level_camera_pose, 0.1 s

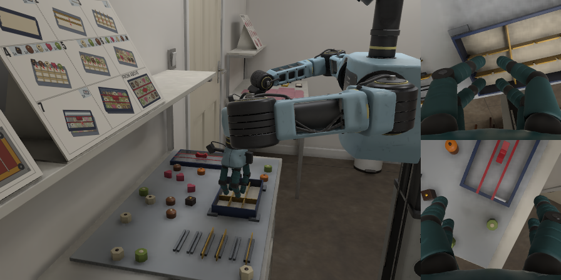R 100 419 1327, -41 91 -9, -20 0 98, 112, tips 19 -66 131, 19 66 131, -19 66 131, -19 -66 131. L 72 471 952, -1 100 0, 48 0 88, 14, tips 19 15 131, 19 -15 131, -19 -15 131, -19 15 131. Base. Camera 1364, 0 32 95, 100 -1 0
R525605582459591491480500598112t500500500i500500500m500500500r500500500 L518618488499600500548500588014t500500500i500500500m500500500r500500500 B500500500

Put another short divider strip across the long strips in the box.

L519618481500600500565500576014r500501500
